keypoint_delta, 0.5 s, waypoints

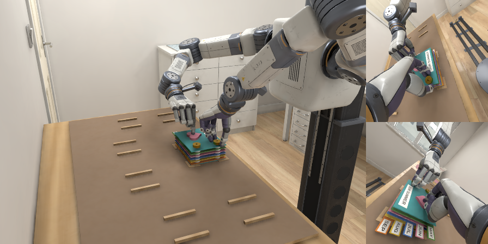R 23 442 976, 17 86 -48, 29 -51 -81, 0, tips 21 44 81, 17 51 125, 6 43 75, -10 40 66, -22 39 60. L 101 444 914, 0 100 0, 56 0 -83, 29, tips 15 -25 124, 23 -69 125, 7 -69 125, -10 -40 66, -22 -40 59. Base. Camera 518, -1 39 92, 100 2 0

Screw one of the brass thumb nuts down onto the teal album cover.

R500502500500501501500501501t501500500i500501499m500500500r500500500l500500500 L500501500511499505489499498t501500500i501500500m500501500r500501499l500500500 B500500500
